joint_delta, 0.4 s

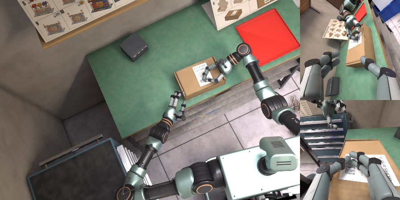R joints 44 -10 49 63 -101 1, 561 70 914, -27 90 -34, 96 28 -3, 0, tips 0 -6 143, 12 6 146, -12 7 147. L joints -27 76 132 74 -7 14, 473 218 979, 69 -64 -33, -52 -13 -84, 49, tips 0 34 145, 12 -33 147, -12 -33 147. Torso joints 667. Base. Camera 9 281 2571, 30 6 -95, -23 -97 -13

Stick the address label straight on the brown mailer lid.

R502526492515483492500t500525486i500481490m500477488 L508486498517487478499t500500500i500500500m500500500 B500500500
